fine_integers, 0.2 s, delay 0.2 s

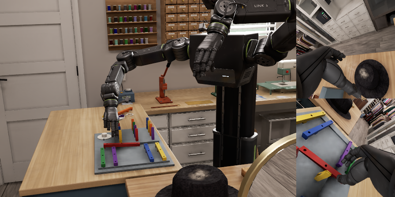R 494 -293 79, 5 -4 -100, 66 75 0, 30, tips 12 18 105, 20 61 105, 5 60 105, -8 34 56, -18 33 50. L 539 184 398, 0 0 -100, -100 0 0, 81, tips 13 10 103, 18 -89 104, 3 -90 105, -11 -90 102, -24 -88 86. Base. Camera 1380 663 557, -74 -63 -24, -64 77 -4
49409,-29299,7858,10792,28848,-367,2955,1239,1823,10470,1955,6056,10524,506,6020,10517,-846,3412,5560,-1760,3261,4997,53871,18364,39835,22211,-22205,-22,8060,1263,1035,10330,1774,-8904,10425,333,-8953,10525,-1054,-9011,10210,-2366,-8787,8574,0,0,0

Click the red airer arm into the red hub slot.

49502,-29212,5377,10683,28819,-339,2935,1253,1840,10389,1953,6061,10522,508,6024,10513,-855,3448,5563,-1734,3254,4994,53815,18338,39855,22212,-22212,-6,8060,1263,1035,10330,1774,-8904,10425,333,-8953,10525,-1054,-9011,10210,-2366,-8787,8574,7,-2,3
